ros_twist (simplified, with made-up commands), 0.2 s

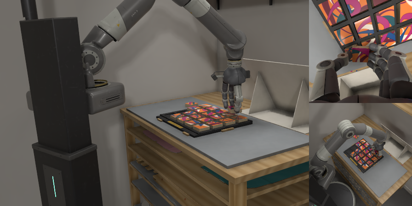R 553 -358 90, 5 3 -100, 75 65 6, 46, tips 0 -36 176, 30 32 178, 0 34 178, -30 33 178. Base. Camera -777 -997 482, 75 62 -24, 62 -78 -6

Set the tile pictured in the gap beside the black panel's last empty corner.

twist: {linear: {x: -0.017, y: 0.276, z: -0.002}, angular: {x: 0.01, y: -0.04, z: -1.19}}
gripper: {position: 0.031}
thumb: {thumb_x: 0.000, thumb_y: 0.000, thumb_z: 0.000}
index: {index_x: 0.000, index_y: 0.000, index_z: 0.000}
middle: {middle_x: 0.000, middle_y: 0.000, middle_z: 0.000}
ring: {ring_x: 0.000, ring_y: 0.000, ring_z: 0.000}
cmd_vel: {linear: {x: 0.000, y: 0.000}, angular: {z: 0.00}}
